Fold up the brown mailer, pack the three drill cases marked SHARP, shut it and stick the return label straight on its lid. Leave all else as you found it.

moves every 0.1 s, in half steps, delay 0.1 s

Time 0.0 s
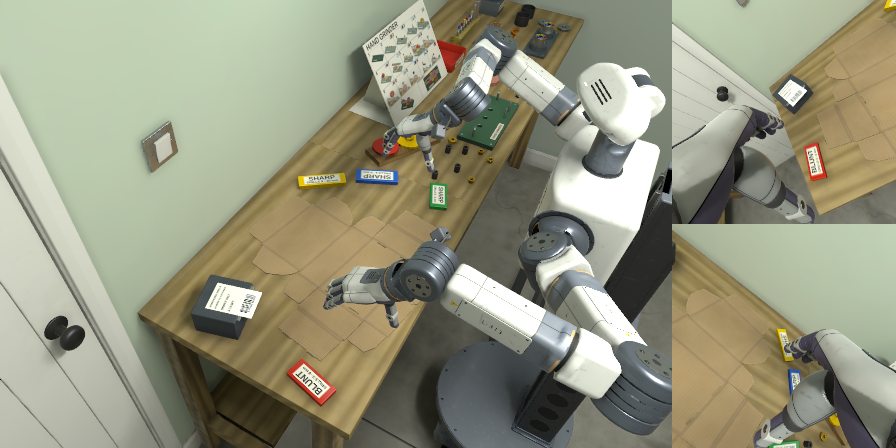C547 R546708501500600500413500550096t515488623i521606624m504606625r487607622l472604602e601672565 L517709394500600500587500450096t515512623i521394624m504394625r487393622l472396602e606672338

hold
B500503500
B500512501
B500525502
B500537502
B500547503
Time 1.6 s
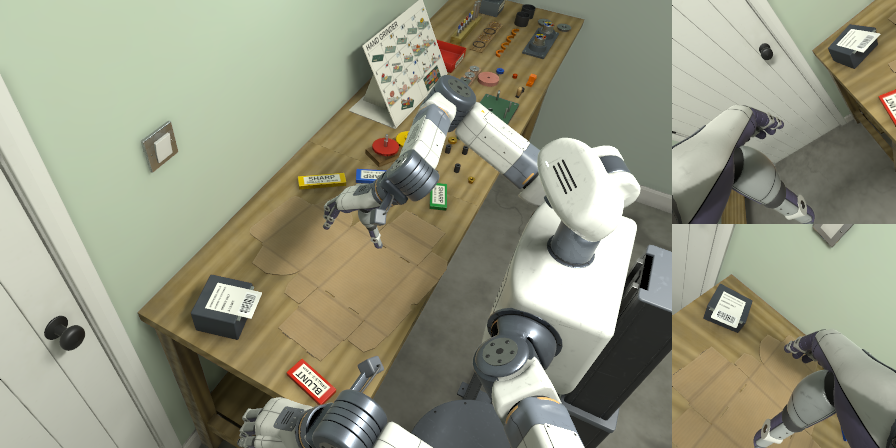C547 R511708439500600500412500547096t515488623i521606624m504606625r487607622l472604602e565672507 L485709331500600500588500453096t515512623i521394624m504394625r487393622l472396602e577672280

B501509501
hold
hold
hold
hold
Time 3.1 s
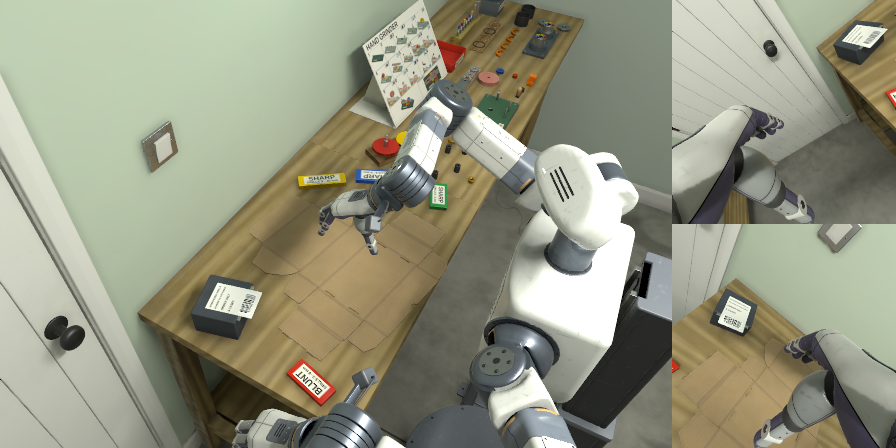C547 R509708436500600500412500547096t515488623i521606624m504606625r487607622l472604602e562672502 L484708328500600500588500453096t515512623i521394624m504394625r487393622l472396602e575672275

R500460500e500460500 L500462500e500458500
R500454500e500456500 L501454501e500458500
R500446500e501450499 L500446500e499456501
R500450500e501454499 L500450500e499458499
R500454500e500456500 L500454500e500456500
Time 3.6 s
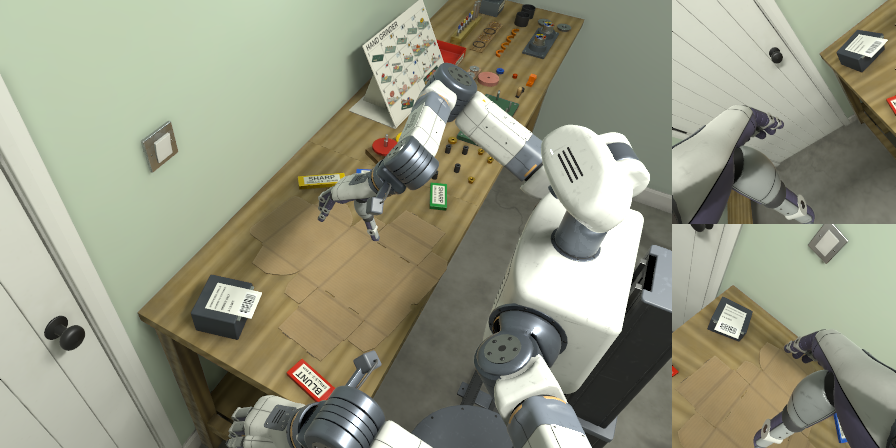C547 R509698436500600500412500547096t515488623i521606624m504606625r487607622l472604602e562662501 L484698328500600500588500453096t515512623i521394624m504394625r487393622l472396602e574662275

R500458500e500458500 L500458500e500456500
R500458500e500458500 L500456500e500456500
R500458500e500458500 L500458500e500456500
R500458500e500456500 L500458500e500456500
R500458500e500456500 L500458500e500456500
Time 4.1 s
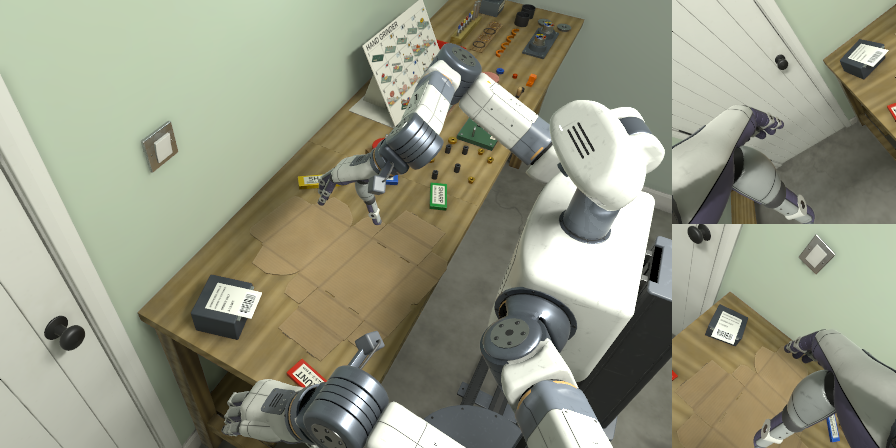C547 R509685436500600500412500547096t515488623i521606624m504606625r487607622l472604602e562651501 L484685328500600500588500453096t515512623i521394624m504394625r487393622l472396602e574651275

R500456500e500456500 L500454500e500456500
R500456500e500456500 L500456500e500456500
R500456500e500456500 L500456500e500456500
R500458500e500458500 L500460500e500458500
R500458500e500458500 L500458500e500458500
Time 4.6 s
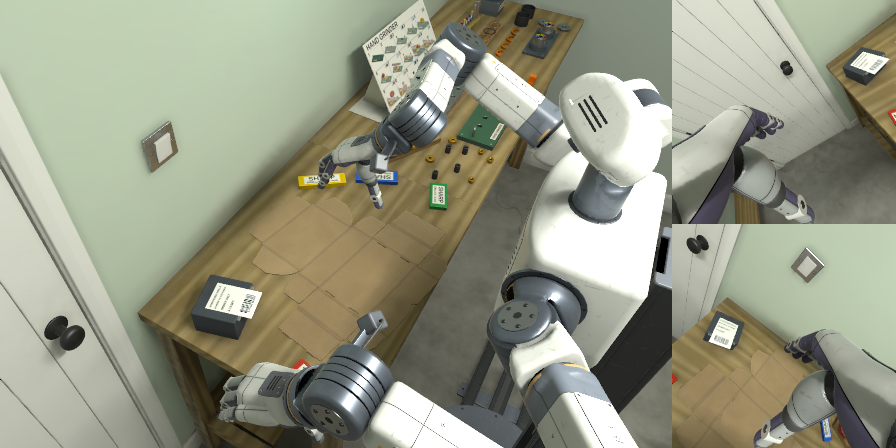C547 R509674436500600500412500547096t515488623i521606624m504606625r487607622l472604602e562640501 L484674328500600500588500453096t515512623i521394624m504394625r487393622l472396602e574640275

R500458500e500458500 L500458500e500458500
R500458500e500458500 L500458500e500458500
R500460500e500460500 L500460500e500458500
R500468500e499462501 L500468500e500460500
R500480500e499472501 L500480500e501468499
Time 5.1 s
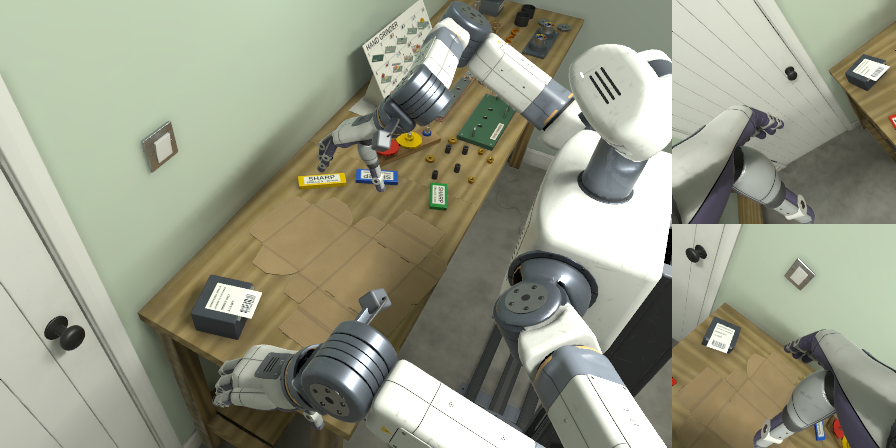C547 R509663436500600500412500547096t515488623i521606624m504606625r487607622l472604602e562629501 L484663328500600500588500453096t515512623i521394624m504394625r487393622l472396602e574629275

Le500482500
R500498500 L500498500
hold
hold
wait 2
R501502499499500499500
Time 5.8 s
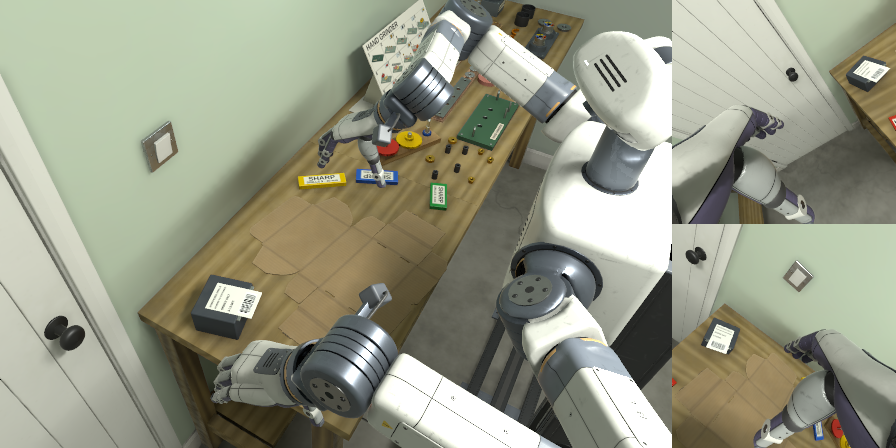C547 R509662436500600500412500547096t515488623i521606624m504606625r487607622l472604602e562625502 L484662328500600500588500453096t515512623i521394624m504394625r487393622l472396602e575625275

R504510496493500496500
R507520493484498491500e505512512
R512528489477498487500e508520521
R519534485468500482500e509530526
R527538476459500477500e512536532
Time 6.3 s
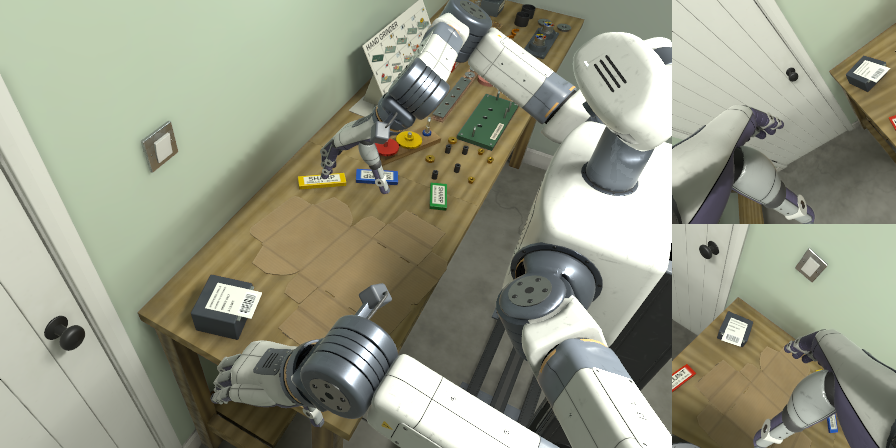C547 R512666434507599488412512546096t515488623i521606624m504606625r487607622l472604602e563628504 L484662328500600500588500453096t515512623i521394624m504394625r487393622l472396602e575625275

R532538470450502475500e518540537
R539536465442504469500e521550540
R542528462434508466500e527556545
R544516459427514459500e532562548
R543500461421520456500e540568549
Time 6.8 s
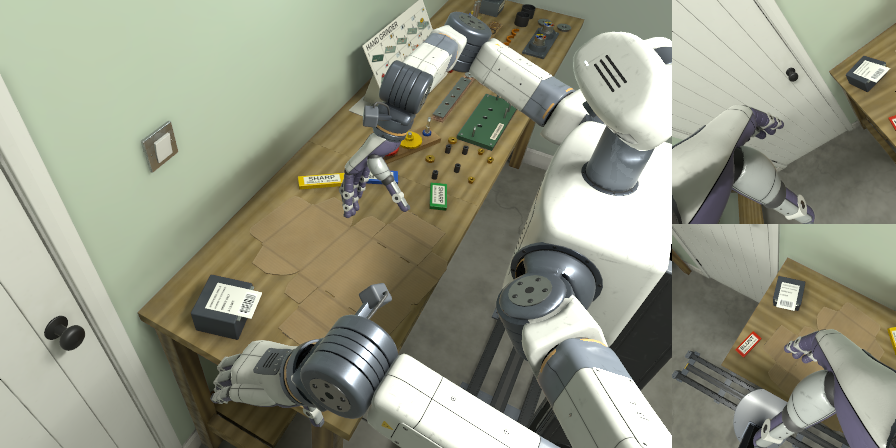C547 R522674423529576442422554532096t515488623i521606624m504606625r487607622l472604602e567639513 L484662328500600500588500453096t515512623i521394624m504394625r487393622l472396602e575625275

R536484465417528452500e545568546
R525466474411536447500e555572549
R509452492407542442500e564572546
R490444515404548436500e570576541
R468448541405556432500e580574539
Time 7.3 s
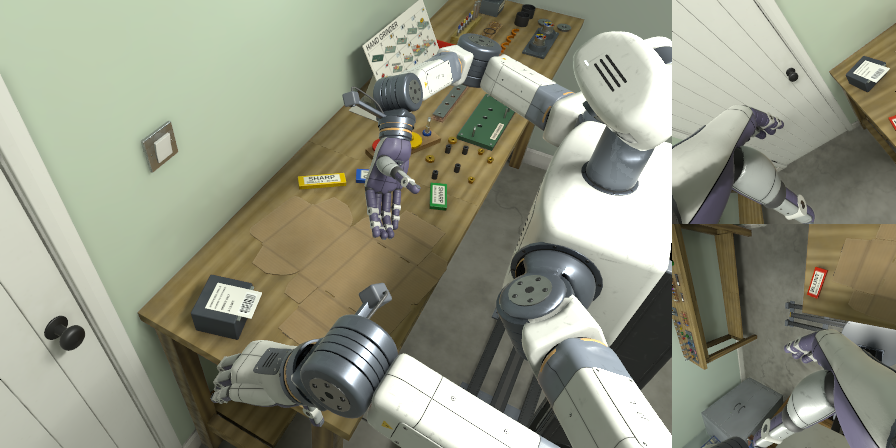C547 R528664416522500402461592491096t515488623i521606624m504606625r487607622l472604602e579657525 L484662328500600500588500453096t515512623i521394624m504394625r487393622l472396602e575625275

R449458570408562426500e587568535
R432478600409568422500e591558530
R424508630412574416500e596552524
R424548655417576413500e605550521
R438586669421578411500e603538514
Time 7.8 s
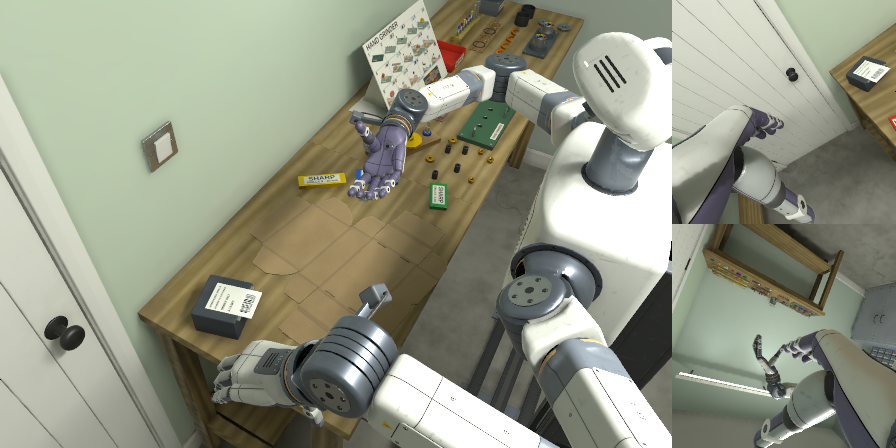C547 R512655436455442433495577437096t515488623i521606624m504606625r487607622l472604602e601672533 L484662328500600500588500453096t515512623i521394624m504394625r487393622l472396602e575625275

R461626677427578408500
R492660675431578406500
R527684666438578404500e598510501
R565698649443576404500
R603696624452572406500
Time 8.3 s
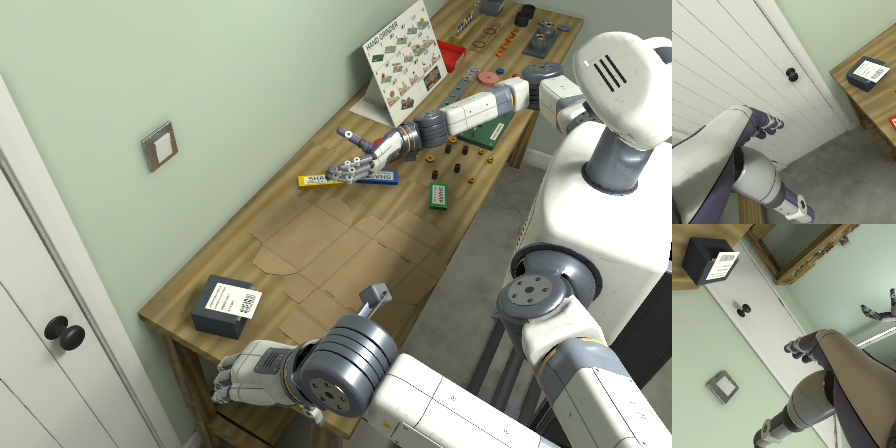C547 R505695487403498522478528407096t515488623i521606624m504606625r487607622l472604602e627679536 L484662328500600500588500453096t515512623i521394624m504394625r487393622l472396602e575625275

R633688603456570408500e579482495
R656668577462564413500e569480492
R672644554467558417500e565476491
R678618535471552421500e556472491
R674592518476546425500e546472493
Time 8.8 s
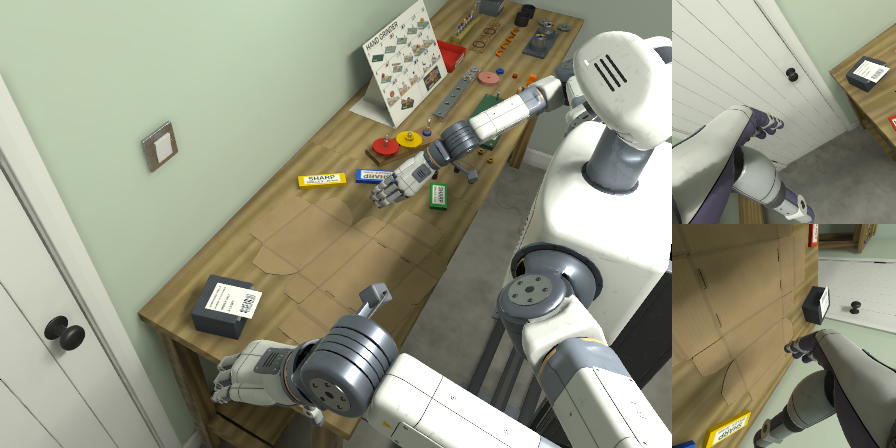C547 R544742510455572554446526420096t515488623i521606624m504606625r487607622l472604602e647674534 L484662328500600500588500453096t515512623i521394624m504394625r487393622l472396602e575625275

R666568506479540430500e538470494
R647546497482534439500e532474494
R628530491484528448500
R606516490489522458500
R584508489492518466500
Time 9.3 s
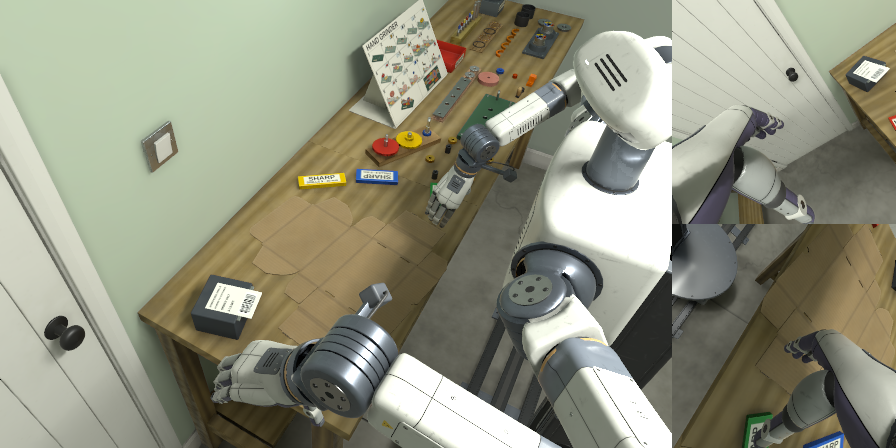C547 R585756510516588544442545432096t515488623i521606624m504606625r487607622l472604602e657666532 L484662328500600500588500453096t515512623i521394624m504394625r487393622l472396602e575625275

R560504492494512473500
R537502495496508483500
R514500499
R503500500
hold
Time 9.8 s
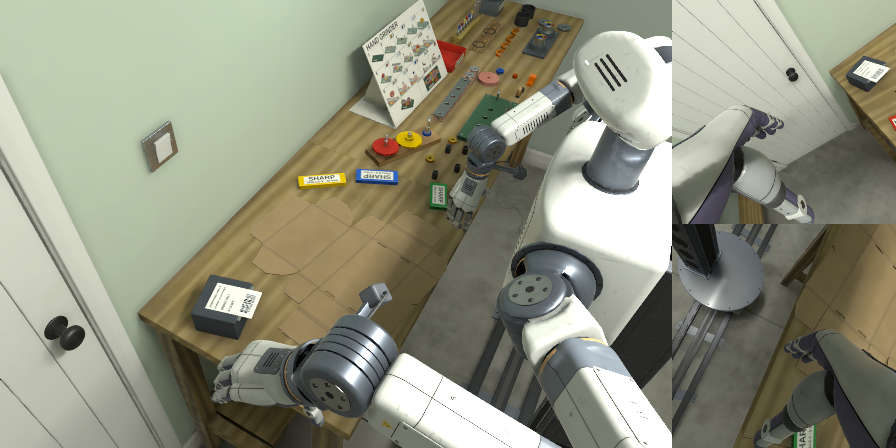C547 R598757508533586539445552435096t515488623i521606624m504606625r487607622l472604602e659663532 L484662328500600500588500453096t515512623i521394624m504394625r487393622l472396602e575625275

hold
Rt502501500i500501499
Rt527518502i501506497m500506499r500502499
Rt554548492i503523488m500520496r499511496l498503498
Rt556576473i504530481m500534487r497525488l495507495
Rt524588456i504526480m500533484r496528484l491514489
Rt488572459m501522486l490516486
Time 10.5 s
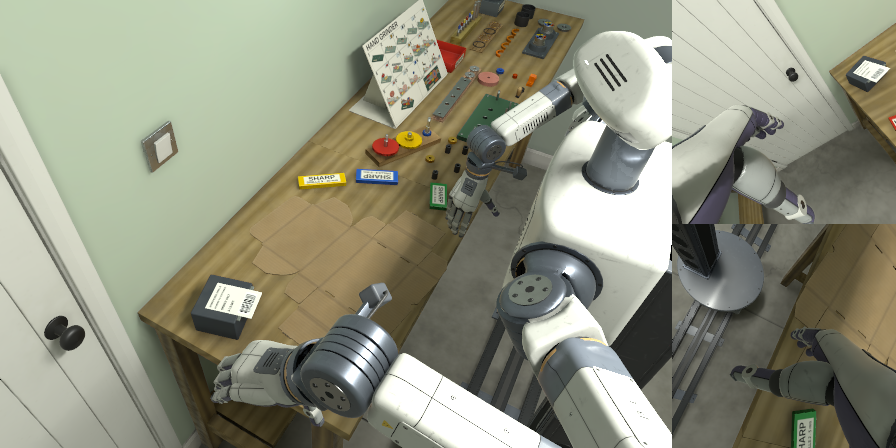C547 R597757508533586539445552435081t569531616i524626613m504627621r486619617l470606601e659663532 L484662328500600500588500453096t515512623i521394624m504394625r487393622l472396602e575625275

Rm501510491r498510492l493511489
Rt483516491i501505495m500507492r499508492
Rt492505498r499507493l499501499
Rl499503497
Rt498501500i500500499m500501499 L499504501
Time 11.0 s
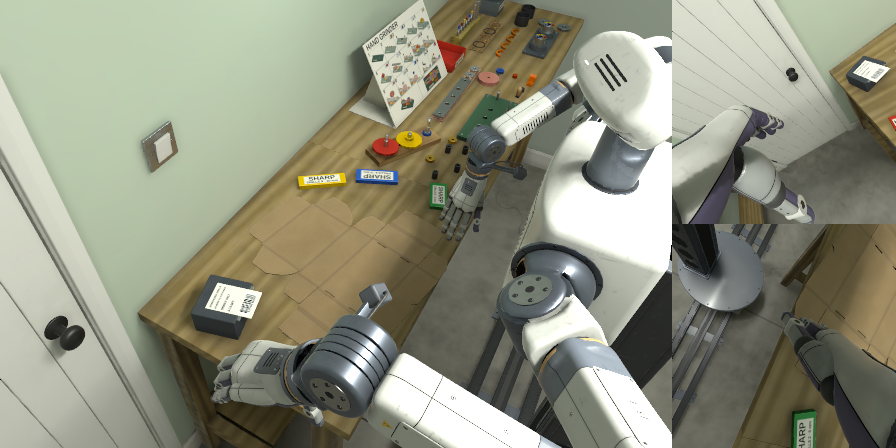C547 R597757508533586539444552435030t557603575i527643597m504653602r483645598l461619590e659664532 L484662328500600500588500453096t515512623i521394624m504394625r487393622l472396602e575625275

Ri500501499r500500499l500500499 L496512504499504499500
Rt501500500i500500499r500501499l500500499 L493522507498506496500e476512497
Rr500499500l500499500 L488532511497510495500e467518495
Rr500499500l499504495 L485542516495512493500e457522494
L484552521494514489500e450526493
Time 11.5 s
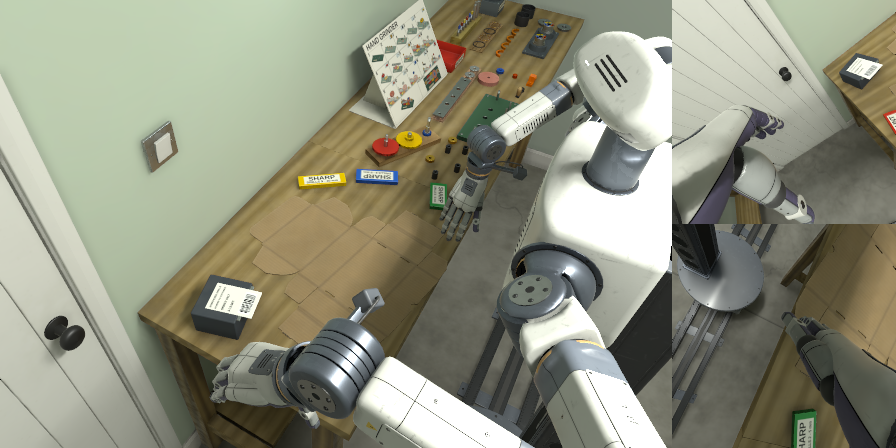C547 R597757508533586539444552435030t557603575i527643597m504653602r482645598l461618591e659664532 L482667330503600498586497448096t515512623i521394624m504394625r487393622l472396602e571627274

Rt499501500 L485560526494518489500e439532496
R500500500 L485570532492522488500e436538497
L485578538491524489500e428540503
L487586545489526488500e418552508
L490592553489530488500e413560514
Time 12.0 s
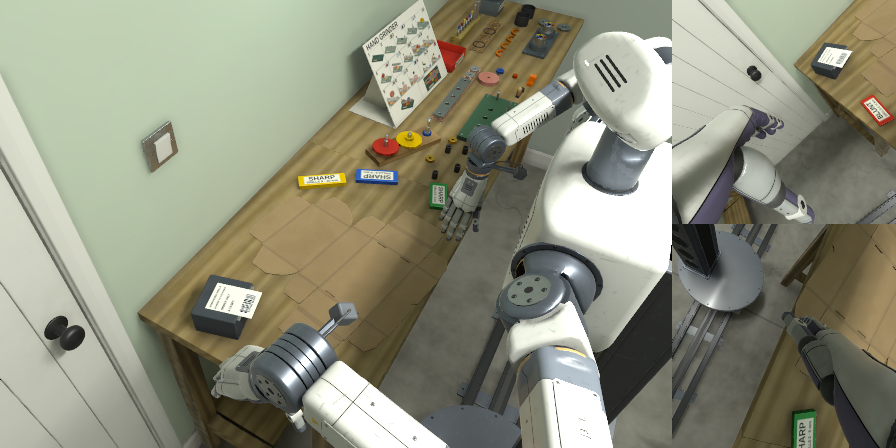C547 R597757508533586539444552435030t557603574i527643596m504653602r482644597l460621588e659664532 L479684338512599490574485435096t515512623i521394624m504394625r487393622l472396602e555635274

L495596563489534485500
Rt499500500 L501600568488536487500
Rt498501500 L507602576488538487500
Rt499500500 L516602581488540489500
Rt499501500l500499501 L522602587490542491500
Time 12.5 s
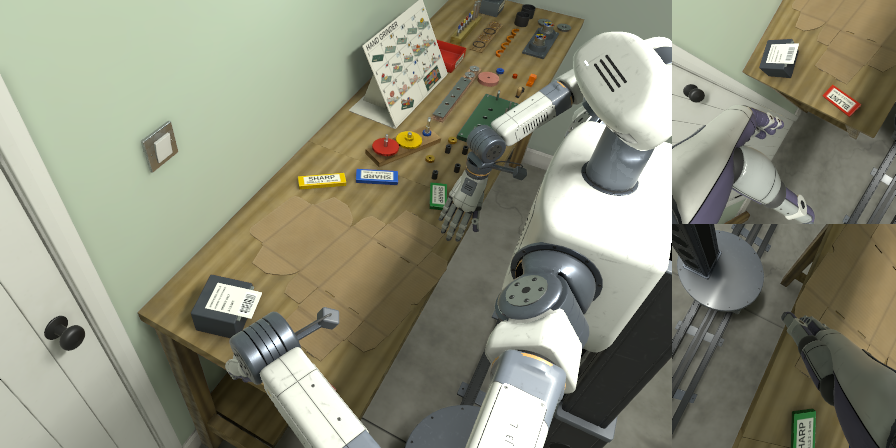C547 R597757508533586540445552435030t556604574i527643596m504653602r482644597l460621588e659664532 L479709354519595475548469418096t515512623i521394624m504394625r487393622l472396602e532651280

Rt501500500l500502497 L531602592490546491500e421578561
Rt501500500 L538596593488546492500
Rt499500500 L545588597488546495500
Rt501500500 L552584598493546496500
Rt501500500 L560578599494548498500
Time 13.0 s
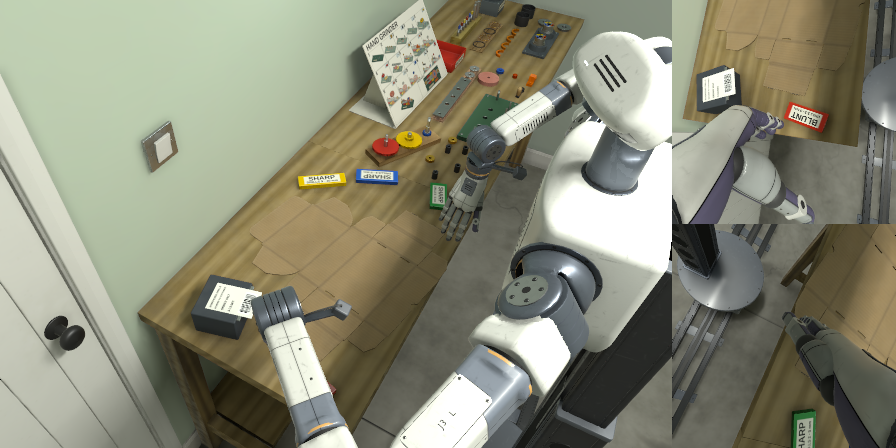C547 R597757508533586540445552435029t556604574i527643596m504653602r482644597l461620588e659664532 L488734377512590459510458410096t515512623i521394624m504394625r487393622l472396602e513672296

Rt499500500 L565570595493548499500
Rt498501500 L568560592494546500500
Rt499500500 L567552590496544502500
L569544585497542503500
L570538581499540504500e492556587
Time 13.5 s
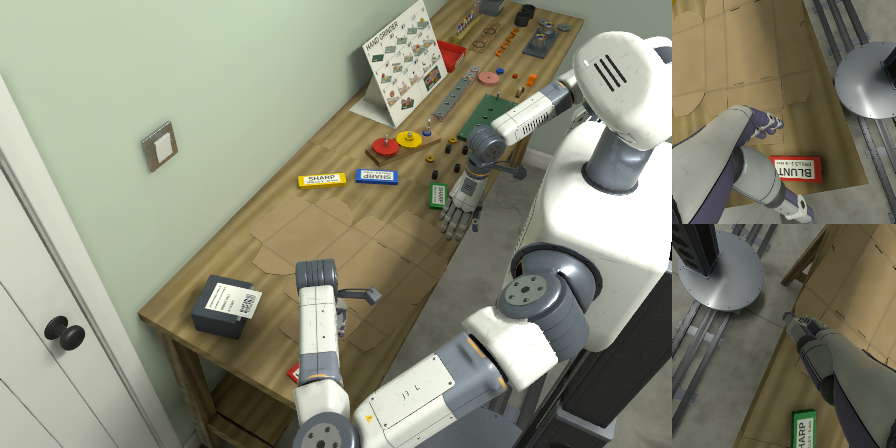C547 R597757508533586540445552435029t556604574i527643596m504653602r482644597l461621588e659664532 L504750400494588453474453416096t515512623i521394624m504394625r487393622l472396602e503690320

Rt499500500 L568530574502536504500e500550581
Rt499500500 L563524567502532504500e504542573
L559518560502530504500e505534569
L554514551502528504500e506530562
L546510544503522505500e507524552
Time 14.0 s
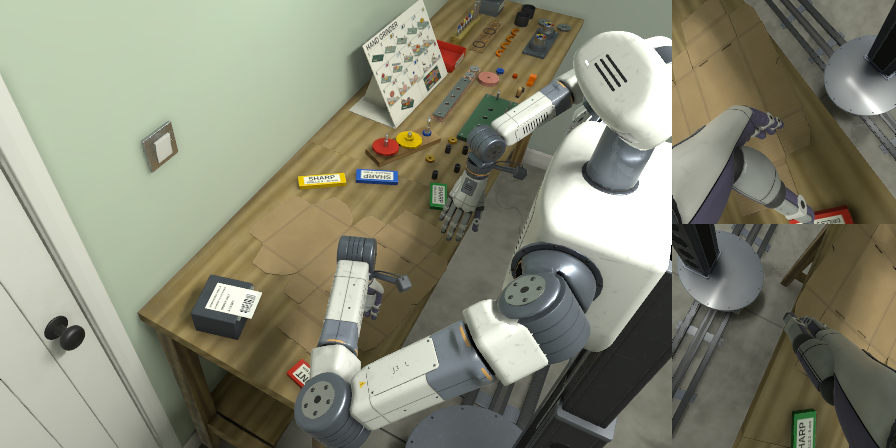C547 R597757508533586540445552435030t555604574i527643596m504653602r482644597l461621588e659663532 L520756418477588458452452427096t515512623i521394624m504394625r487393622l472396602e503701341

L540506536503518505500e508518542
L531504528503514503500e508514534
L521502519501510501500
L512502511
L504500504500502500500
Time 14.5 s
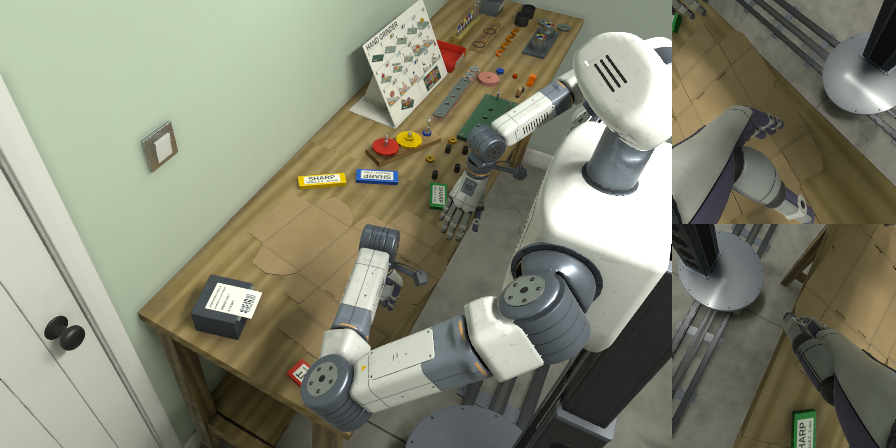C547 R597757508533586539445552435030t555604574i527643596m504653602r482644597l461621588e659664532 L528758426469587463444451433096t515512623i521394624m504394625r487393622l472396602e505706351

Rl500499501
Rl499502497
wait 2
Lt505497501i500497499m500499500
Lt534476501i501487494m500492499r500497499
Lt557446489i503478488m500478495r499488496l498496497
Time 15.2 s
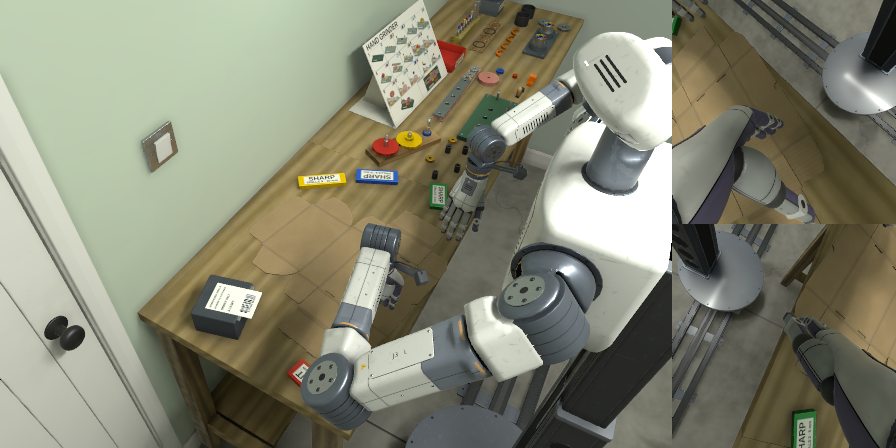C547 R597757508533586539444552435030t555604574i527643596m504653602r482644597l460621588e659664532 L528758426469587463443451433096t519510624i521393624m504393625r487393622l472396602e505706352

Lt552420469i505469477m500465486r497476488l494493495
Lt515413454i504475479m500469484r496473484l491487489
Lt484434462m500481487r497481487l491484486
Li501494493m501490491r498490492l494489489
Lt486488493i501496495m501493493r499492491
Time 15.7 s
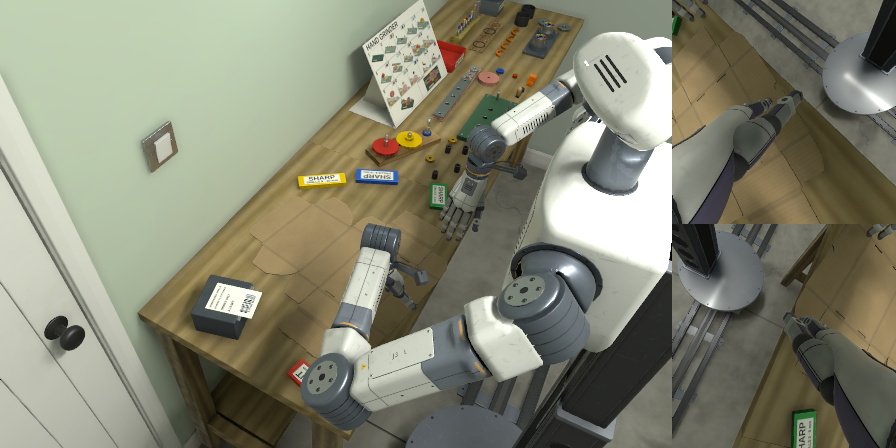C547 R597757508533586539444552435030t555604574i527643596m504653602r482644597l460621588e659664532 L528758426469587463443451433031t566403578i526361603m504353608r484362605l463383592e505706352

Lt493496498m500495495l498497496
R497510500 L501516501m500497497l498495494
R492530500 L503542505l499496494
R487546499 L505562507r500499500
R486552501 L503566505
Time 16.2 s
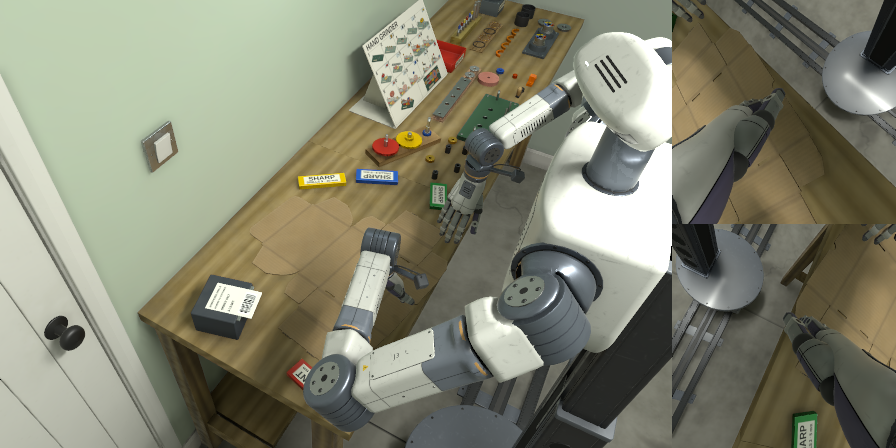C547 R596761508533586540444552435030t555604574i527643596m504653602r482644597l460621588e658666532 L528763427469587463444451433028t555396574i526361602m504347602r483356597l461379588e506707352

R489540501l500499501 L496568499
R494520500l500502497 L486572485
L485560481
L492548479
Li501497497m497505507
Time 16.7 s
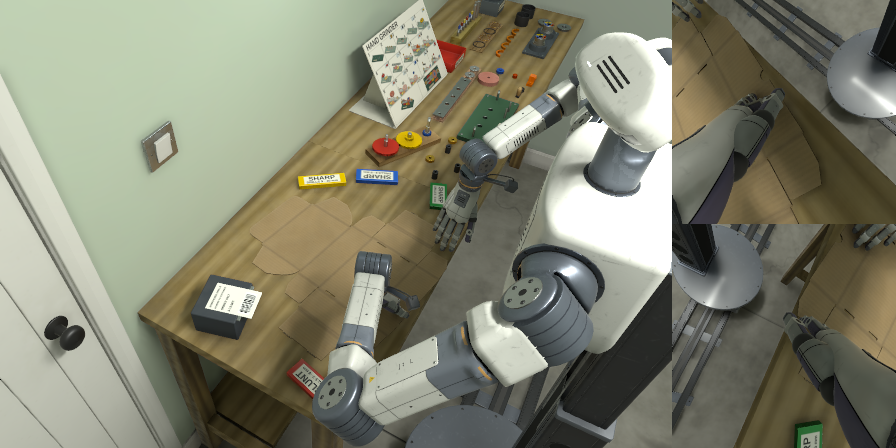C547 R595767507533586540444552435030t555604574i527643596m504653602r482644597l461620589e655672532 L527776426472591469442458430032t555396574i526359600m506340593r483355597l461379588e509711348

Li502498497m498506509
Li502498497m498508510
Li502498497m497509512
Lm496511513
R498502506 Li502498496m496511514r499501500
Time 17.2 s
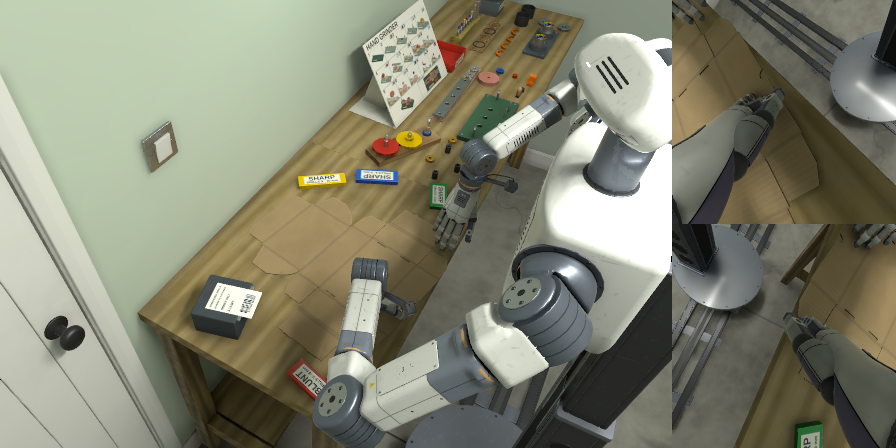C547 R595767508533586540444552435030t555604574i527643596m504653602r482644597l461621588e655672532 L526777425473592471441461429033t555396574i526358599m506340592r483354597l461379588e509711345

R498502509 Li502498496m496512515
Li503497495m496513516r499501500
Li503497495m496514517
Li503496493m496515518r500500501
Li502496492m496516518
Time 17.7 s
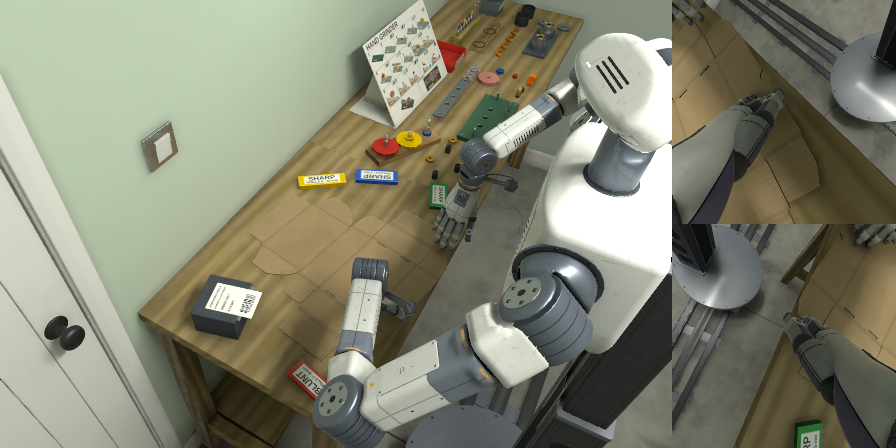C547 R595767508533586540444552435030t555604574i527643596m504653602r482644597l461621588e655672532 L527776426473592471441461430032t555396574i527357598m505340594r482356597l461379588e509711346

R497504503 Li502495492m496516518
R496520504499498499500 Li500498496m497517519
R496534504 Li499502503m497521521
R488530495 Lm497519520
R484518488495500503500 L495526493478498513500i499503505m497520521
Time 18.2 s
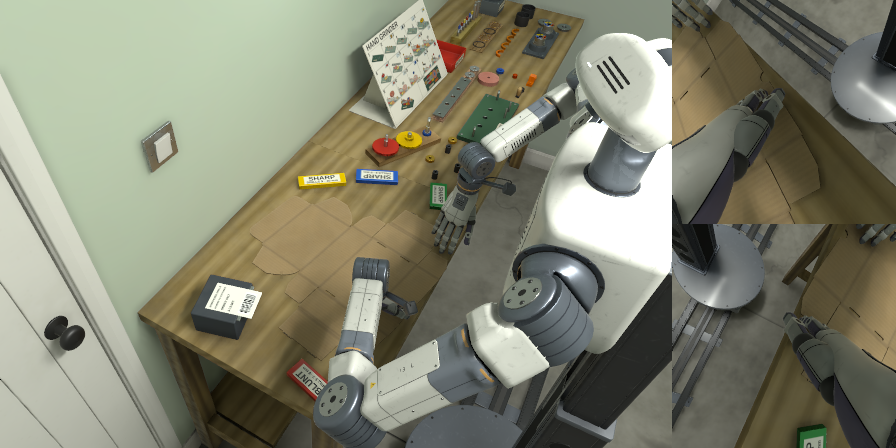C547 R594771508533586540445552434030t555604574i527643596m504653602r482644597l461621588e654674532 L527776426473592472441461429033t555396574i528354593m504342596r482355598l461379588e509711345

R490524494478500515500 Lm497521521
R502540504462500528500l500499501 Li499501501m497522521
R505548510461500532500m500506494l499502497 Lm497523522
R502546507465500530500m501508493r500500501 Lm498524522
R497544503468500527500m501509491e511518491 Lm498525522
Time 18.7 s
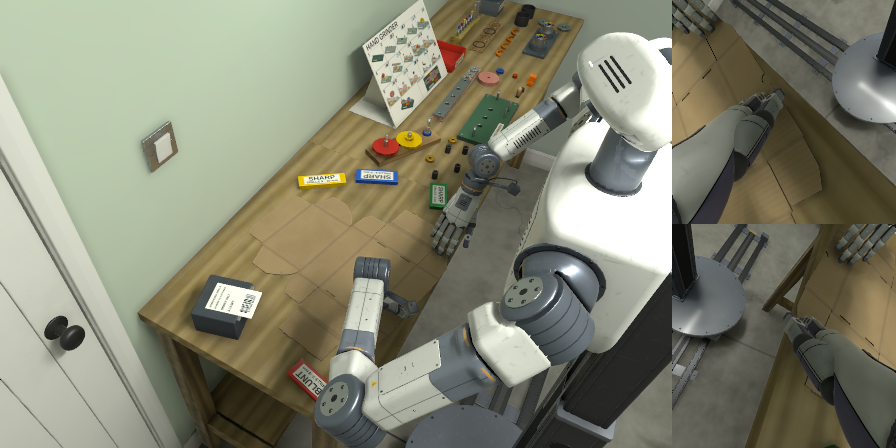C547 R594779507515597518438524425026t555604574i527643596m504647608r482644597l461620589e657672531 L527776426473592473440462429031t555396574i527357597m504344598r482355598l461379588e509711345

R494544500467500525500m501508492e509538487 Lm498526522
R491546495467500525500m501510488e510558480 Lm497526522
R488542492472500523500m500511487e511564475 Lm497526522
R486520485484500512500m499512486e509538484
R485490490m499506492 Lm498526522
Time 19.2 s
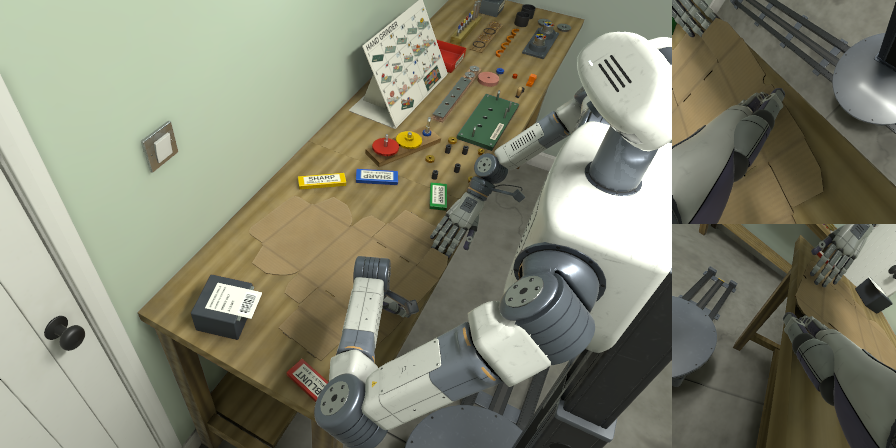C547 R592788506492599490436487424030t555604574i527643596m505655600r482644598l460621588e660681527 L528776427473593473440462429030t555396574i527357597m504345600r482355598l461379588e509711345

R482466487503500497500
R481454483508500494500m500502497 Lm498527523
R477448474512500489500m499500500
R471446466515498486500m500500501
R465452458517500483500m500499501 Ll500501500
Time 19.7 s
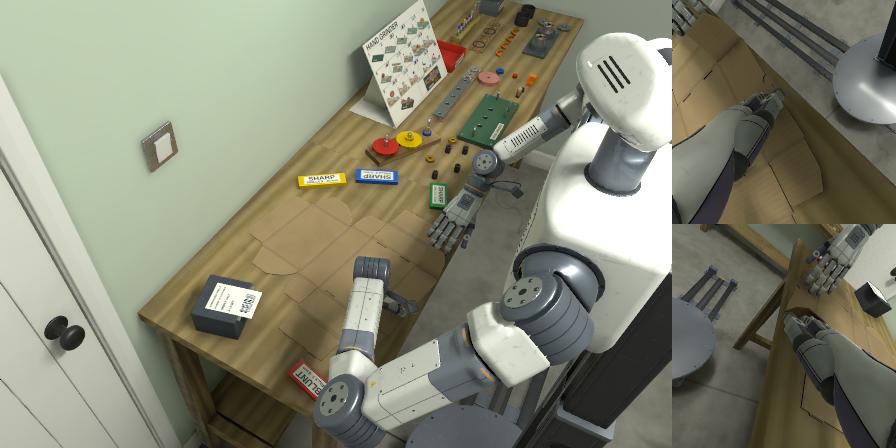C547 R588778501497600496436495423032t555604574i527643596m504657597r482644598l460621588e660676529 L528776427473593473440462429030t555396574i527357597m504345600r482355598l461379588e509711345

R460458451519500482500m501500500 Lm498528523
R457468446524500479500m501499501l500502497
R456480444527500476500l500499501 Ll499496495
R458494451528500477500m501499501l500502497
R461504460527502479500r500500499 Ll499496495
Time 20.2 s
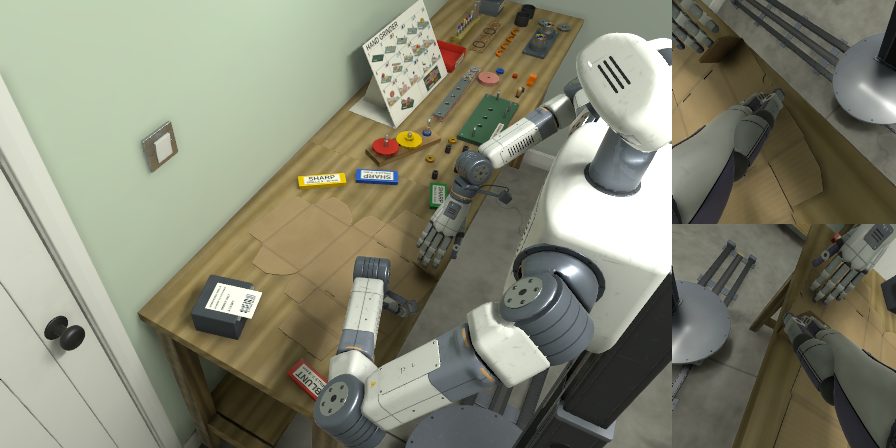C547 R580770488514598516438521424031t555604574i527643596m504655600r482644598l461619589e654680530 L528776427473593473440462429030t555396574i527357597m504345600r482355598l461381589e509711346

R468512469522502482500m501500501
R477518477516500488500
R485524487508500494500m500499501
R494516495m500498502
R509478516 Lm497529523
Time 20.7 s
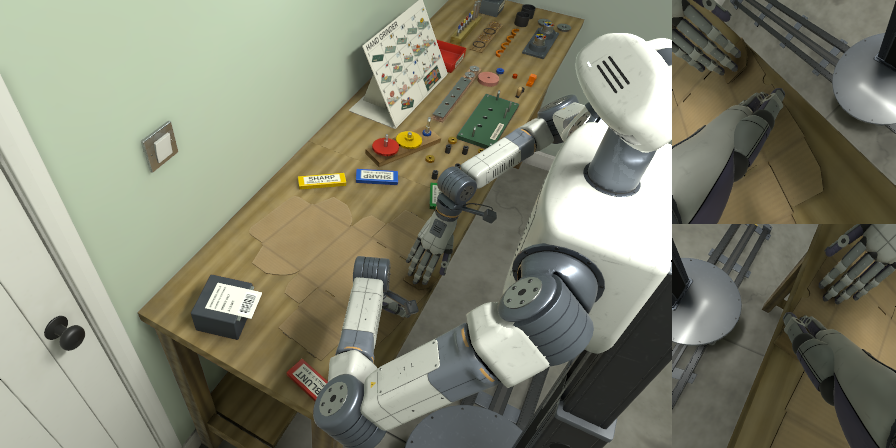C547 R574773482525592530441539429030t555604574i527643596m505654601r482644597l461621588e642696527 L528776427473593473440462429030t555396574i527357597m504345600r482355598l461380588e509711346

R528444538m500500501
R542440559
R545456572 L494524489
R525476584500500497500 L501498499
R494490594503500497500m499500499 L505472512
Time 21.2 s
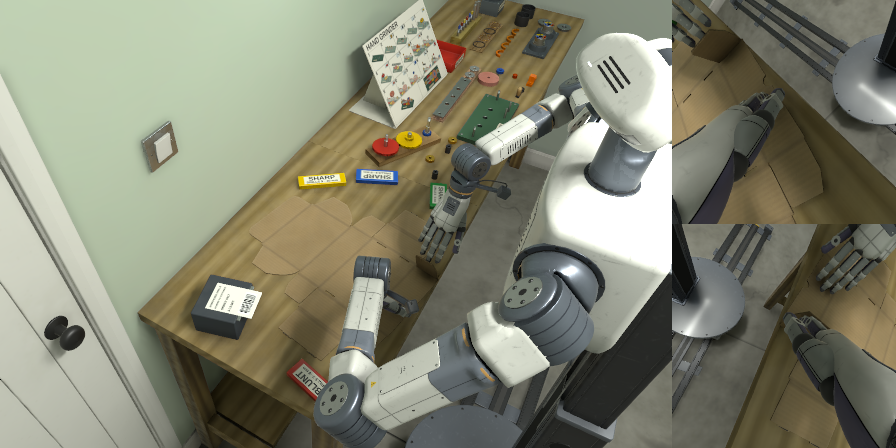C547 R583762494525592530441539429030t555604574i527643596m505654602r482644597l461621588e651682531 L528775427473592472440462429030t555396574i527357597m503347602r482355598l461380588e509711346

R460502599504500496500 L480460528m500525519
R439506601505500494500m500500499 L451460542m501518512
R431506599505500494500 L427472561m502493496
R431508599507500495500 L412488574m502480487
R429514598507500495500 L404498581m502479484
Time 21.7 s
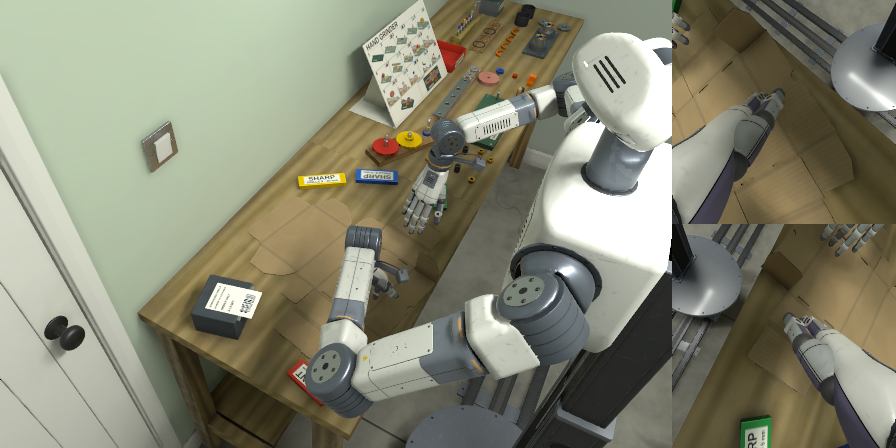C547 R572762519529590533442543431030t555604574i527643596m505653601r482644597l461621588e647681532 L518767437469588464443452433018t555396574i527357597m503369621r482355598l461379588e506708358

R430522593508500494500 L404500581m501487489
R429528592508500494500 L405504579m500493493
R435528582510500495500 L407506578m500494493
R462518549 L418518568
R487508518504498498500l500499501 L432536552m500497497
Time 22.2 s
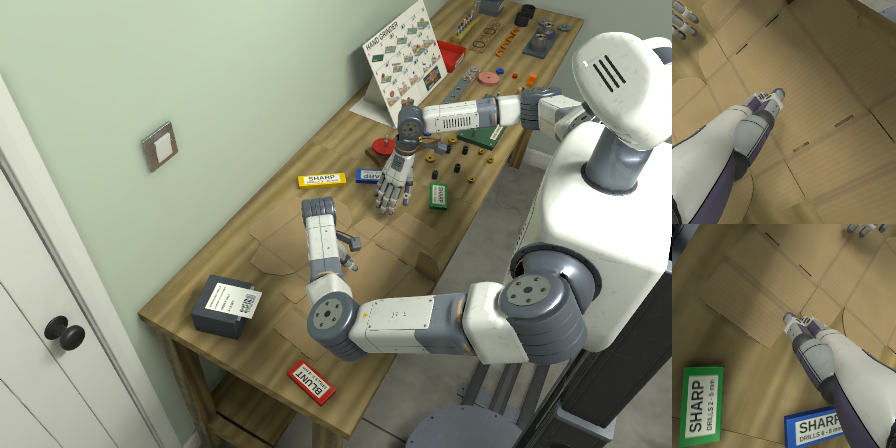C547 R555767542533586538444550434030t555604574i527643596m505653601r482644597l461621588e629691531 L494768457469587463443451433029t555396574i527357597m504349604r482355598l461379588e506702380

Rl499502497 L454556515
L471564488
L486552480m498501501
R496504502 Lm496503504
Lm496505507
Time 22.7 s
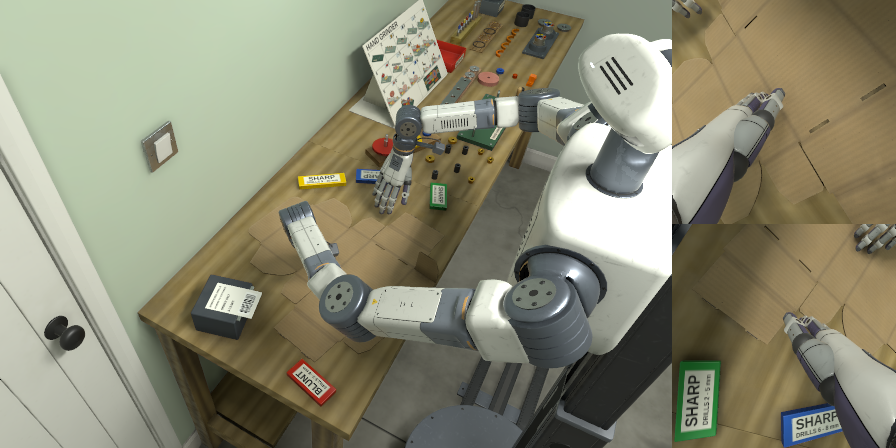C547 R555767542533586539445551434030t555604574i527643596m505653601r482644597l460621588e626692530 L486775460471590467442456431033t555396574i527357597m507340593r482355598l461379588e510701390

Li500501501m496508511
Lm495509513
Lm494511514
Li500501502m494511514
R495508506 L501528496i500499500m494512514
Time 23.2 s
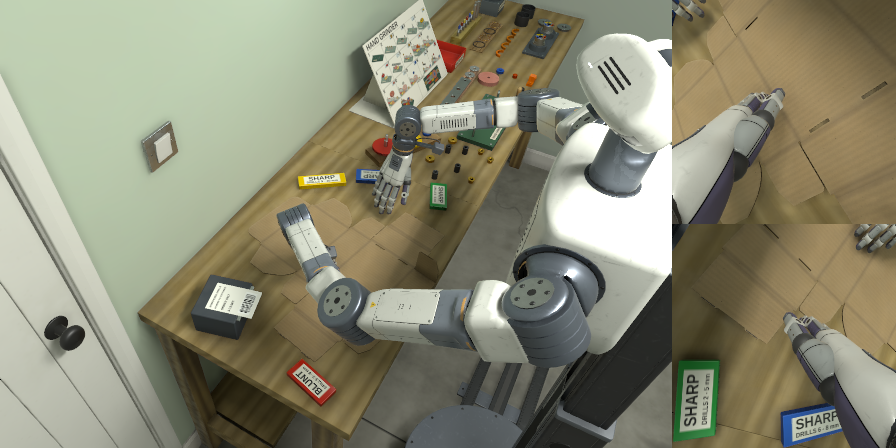C547 R555767542533586539445551434030t555604574i527643596m505653601r482644597l460621588e626692530 L485776460472591470441459430033t555396574i527357597m507340593r482355598l461379588e510702388

Lm493511513
Lm493515516
Li500499499m493517518
Li500499498m493518519
hold
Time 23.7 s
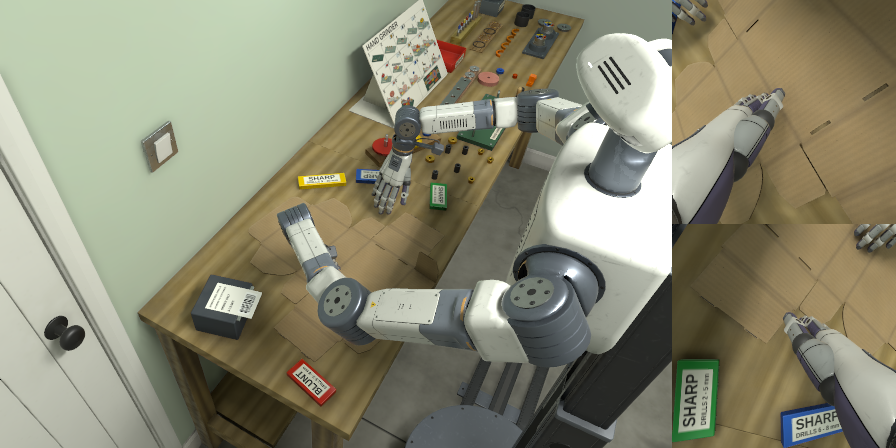C547 R555768542533586539445551434030t555604574i527643596m505653601r482644597l460621588e626692530 L486776461472591471441460431032t555396574i527356596m506342596r482355598l461379588e510702388

R496506499500502500500l500499501 Lm493518519
R497512489500506500500l500502497 Li500499498m493519519l500501500
R497520489500506500500 Li500499498
R495526493e493502499 Li500498497m492517517
R488524495e489504498 Li500498497m492518517l499496495
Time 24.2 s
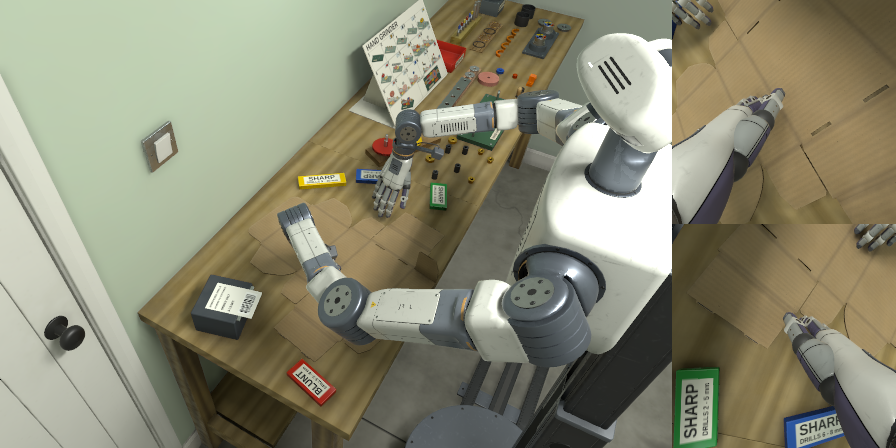C547 R555770540534586538443551436030t555604574i527643596m505653601r482644597l461620589e626693530 L486775461472592471440460431030t555396574i526359600m505343597r482355598l461381590e510702388

R481514488 Lm493518518
R484520491488500508500
R496536502470500524500m500499501 Lm493519518
R503554511457500536500m499502499 Lm493520519
R503562511453500541500m499504496 Lm493521520
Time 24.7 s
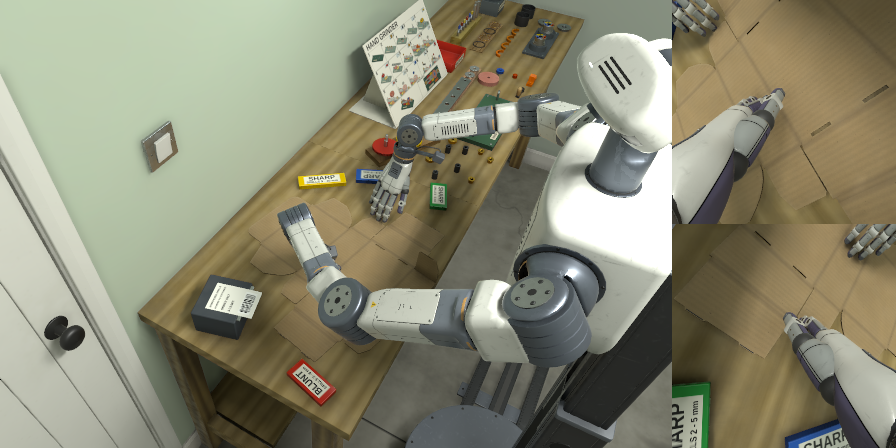C547 R553775538524593527438536430027t555604574i527643596m504648607r482644597l461621588e627695529 L486775461472592471440460431030t555396574i526359600m504344598r482355598l461379588e510702388

R498564506453500541500m500505495
R492566500454500539500m500506494 Lm493521520
R487548494465500530500m500507493 Lm493522520
R482520487484500515500m499508492 Lm493523520
R476490482499498501500 Lm493522519
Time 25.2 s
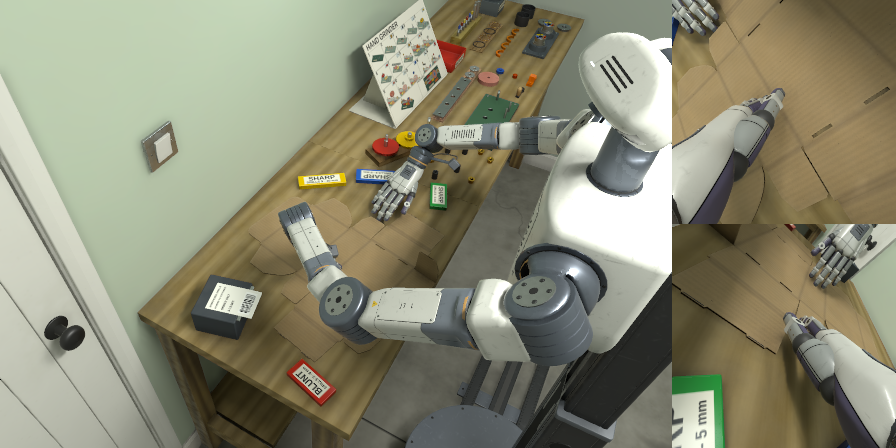C547 R553787538491599491433487426026t555604574i527643596m505646609r482644597l461621588e628705523 L487775462472592472440460431029t555396574i526359600m504345601r482355598l461379588e510702388

R470468476505498494500
R464454468508498491500m499513486 Lm494521518
R460448461512498487500m500516483
R452450452516498482500m500518481
R443458444521498479500m501519479 Lm496516512
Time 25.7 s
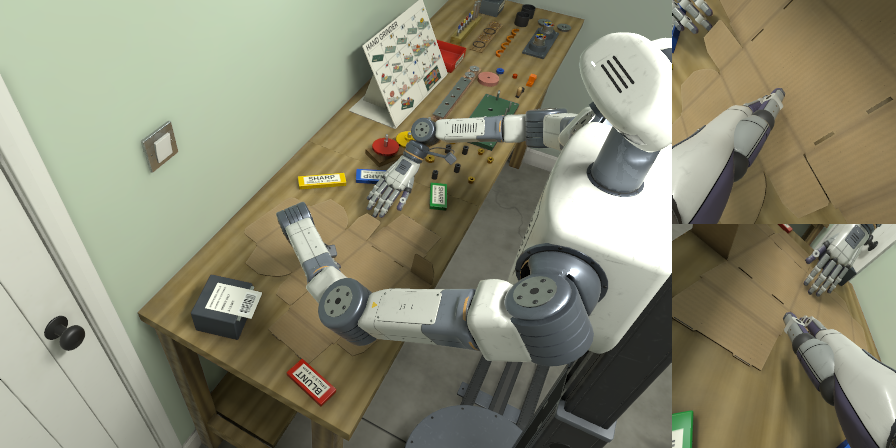C547 R549776534497600497433495426024t555604574i527643596m503641614r482644597l461621588e632701525 L486774461472592472441461430026t555396574i526359600m502352608r482355598l461379588e510702387

R438474434524496476500m501519479 Lm498512509
R440488441529496470500m502508487 Lm498510507
R448494451529498470500m503503494l500499501e431494503 Lm499510508
R455502460530500473500m503501498l499502497 Lm498513510
R464510471526500477500m503499501 Lm498512510
